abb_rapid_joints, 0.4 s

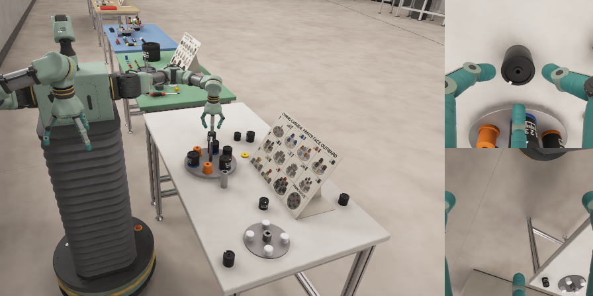R joints 109 15 -75 105 -113 129 139, 382 -11 321, 0 0 -100, 0 100 0, 142, tips 0 -82 147, 71 41 147, -71 41 147. L joints 102 141 -97 114 -136 115 34, 17 621 81, 1 0 -100, -15 99 0, 59, tips 0 37 146, 32 -19 146, -32 -19 147. Torso joints 385. Base. Camera 1415 73 866, -78 34 -52, 37 93 5
T_ROB_R: MoveAbsJ [109.1,14.8,-75.5,105.0,-113.0,129.2,138.9], vmax, fine, tool0;
T_ROB_R: g_MoveTo 142.1;
T_ROB_R: Set_thumb [0.0,-81.8,146.7];
T_ROB_R: Set_index [70.8,40.8,146.7];
T_ROB_R: Set_middle [-70.7,40.8,146.7];
T_ROB_L: MoveAbsJ [101.6,141.4,-96.6,114.3,-135.9,115.1,33.5], vmax, fine, tool0;
T_ROB_L: g_MoveTo 58.8;
T_ROB_L: Set_thumb [0.0,37.4,146.3];
T_ROB_L: Set_index [32.4,-18.9,146.2];
T_ROB_L: Set_middle [-32.2,-18.7,146.7];
Set_torso [384.7];
Set_base [0.0,0.0,0.0];

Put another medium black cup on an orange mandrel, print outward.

T_ROB_R: Set_index [70.7,40.7,146.8];
T_ROB_R: Set_middle [-70.7,40.7,146.8];
T_ROB_L: MoveAbsJ [101.5,141.9,-97.5,114.2,-136.2,114.4,33.2], vmax, fine, tool0;
T_ROB_L: g_MoveTo 58.7;
T_ROB_L: Set_thumb [0.0,37.5,146.3];
T_ROB_L: Set_index [32.5,-19.0,146.1];
T_ROB_L: Set_middle [-32.1,-18.6,146.7];
Set_base [0.1,0.0,0.0];
